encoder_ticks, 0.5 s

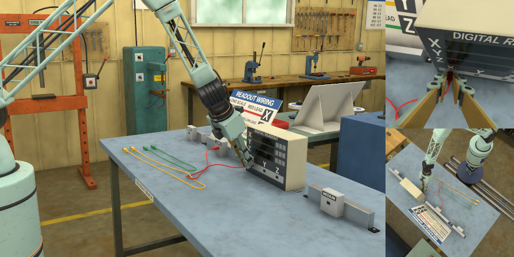R joints 92 43 109 -84 -14 71, 78 -902 63, 23 -49 -84, -96 -28 -10, 15. Torso joints 143. Base. Camera -1244 -380 537, 95 -22 -24, -23 -97 -1
3098,2541,3285,1090,1884,2855,15,143,0,0,2048

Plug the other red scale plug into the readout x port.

3096,2547,3274,1094,1884,2854,0,143,0,0,2048
